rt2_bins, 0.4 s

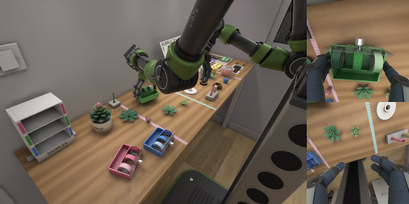R 257 -144 984, -11 -1 -99, -22 -97 4, 62, tips 0 -40 145, 12 39 147, -12 39 147. L 508 -53 857, 0 0 -100, -22 -97 0, 112, tips 0 64 147, 12 -65 147, -12 -66 147. Base. Camera -8 552 1354, 49 -65 -58, -78 -63 4

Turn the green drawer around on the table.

0 128 128 128 128 128 128 129 128 128 128 128 128 128 128 128 128 100 150 147 128 127 112 59 128 128 128 128 128 128 128 128 128 128 128 128
